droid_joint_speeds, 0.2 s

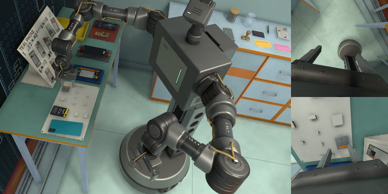R joints 89 41 -115 90 -65 0 -101, 531 -353 843, -1 0 -100, 86 -51 -1, 52. L joints 114 53 -106 131 -84 13 166, 408 335 1039, 0 0 -100, 0 -100 0, 110. Torso joints 761. Base. Camera 738 651 2011, -39 -50 -77, -88 46 15

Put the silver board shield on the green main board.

[-0.03, -0.13, 0.00, -0.26, 0.01, 0.09, -0.10, 0.53, 0.00, -0.01, 0.00, -0.01, 0.00, 0.00, 0.00, 0.00, 0.000, 0.000, 0.000, 0.00]
